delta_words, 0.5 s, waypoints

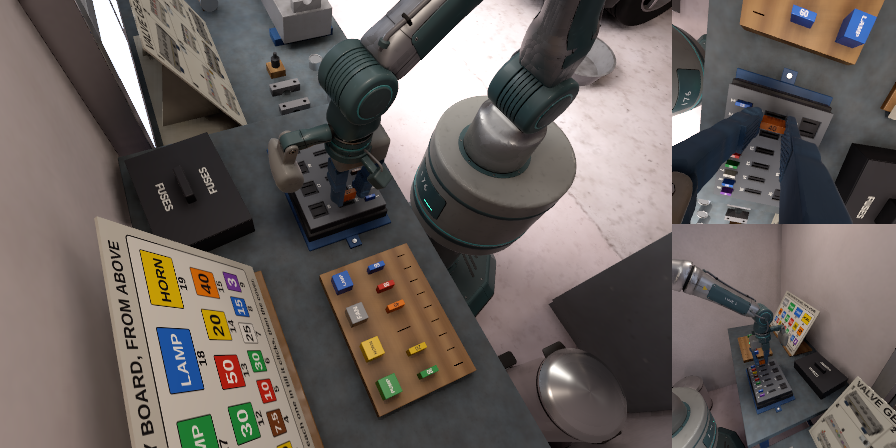R 49 583 378, 0 100 0, -92 0 -39, 28. Camera 1524, 6 88 48, 100 -7 0

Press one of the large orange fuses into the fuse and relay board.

R down 16 tipaway 0 close 10
